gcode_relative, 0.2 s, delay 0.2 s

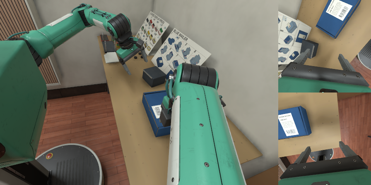R 551 -200 202, 1 1 -100, -1 -100 -1, 100. L 556 184 210, 43 -2 -90, -86 -32 -40, 100. Base. Camera 365 -372 573, 27 68 -68, 95 -29 8

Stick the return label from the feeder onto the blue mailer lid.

T2 G91 G1 X0.0 Y0.0 Z0.6
